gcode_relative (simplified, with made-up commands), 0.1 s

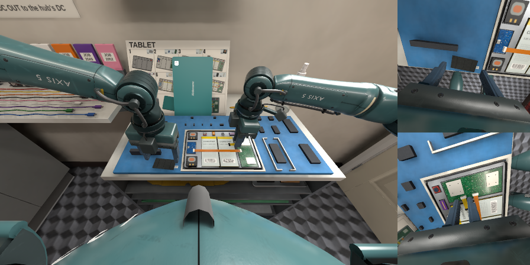R 412 -135 37, 0 3 -100, -100 2 0, 18. L 332 109 58, 0 0 -100, -11 -99 0, 79. Base. Head 0 46. Camera 110 0 388, 70 0 -72, 0 -100 0

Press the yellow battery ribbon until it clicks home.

T1 G91 G1 X-0.1 Y2.0 Z0.1 A-0.8 B0.2 C-0.1 S17.9
